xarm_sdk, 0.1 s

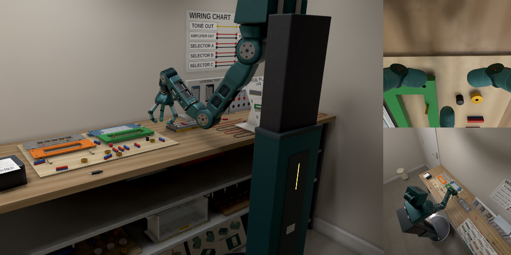R 508 150 73, -1 17 -99, -89 46 8, 52, tips 0 -34 139, 30 17 139, -29 17 139. Base. Camera -773 889 503, 78 -56 -29, -58 -82 2
arm.set_servo_cartesian([507.9, 149.9, 73.0, 175.2, 8.2, -118.1])
arm.set_gripper_position(297)
arm.move_thumb(0.0, -34.4, 138.8)
arm.move_index(29.7, 17.1, 139.3)
arm.move_middle(-29.2, 16.8, 138.6)
base.move(0.0, 0.0, 0.0)

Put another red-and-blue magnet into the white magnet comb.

arm.set_servo_cartesian([488.0, 204.1, 73.1, 173.6, 11.0, -117.8])
arm.set_gripper_position(296)
arm.move_index(29.8, 17.4, 139.4)
arm.move_middle(-28.9, 16.5, 138.9)
